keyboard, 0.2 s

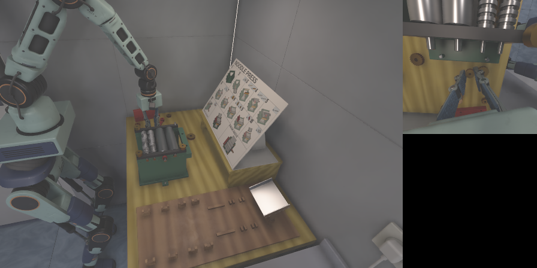R -206 618 822, 0 100 0, -82 0 -57, 23. Base. Camera 700, 3 62 79, 100 -4 0

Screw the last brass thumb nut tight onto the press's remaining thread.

> d4 r36 s3 e15 x12
